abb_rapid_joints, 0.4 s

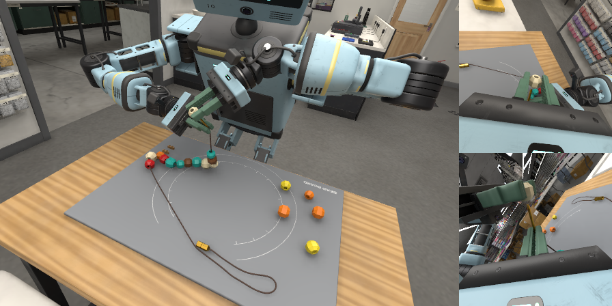R joints 104 42 -88 126 -23 -10 -45, 452 47 160, 28 96 1, 74 -21 -64, 4. L joints 143 43 -94 129 67 -51 73, 496 34 218, 56 -57 -60, -55 -80 25, 23. Torso joints 327. Base. Camera 961 307 475, -78 -29 -56, -42 90 11
T_ROB_R: MoveAbsJ [103.9,42.4,-87.8,126.2,-22.5,-10.0,-44.6], vmax, fine, tool0;
T_ROB_R: g_MoveTo 3.5;
T_ROB_L: MoveAbsJ [142.7,42.9,-93.7,128.9,66.8,-50.9,73.1], vmax, fine, tool0;
T_ROB_L: g_MoveTo 23.2;
Set_torso [327.3];
Set_base [0.0,0.0,0.0];

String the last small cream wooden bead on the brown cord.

T_ROB_R: g_MoveTo 0.4;
T_ROB_L: MoveAbsJ [141.0,44.0,-94.0,132.5,62.4,-51.8,76.4], vmax, fine, tool0;
T_ROB_L: g_MoveTo 0.4;
Set_base [0.1,0.0,0.0];
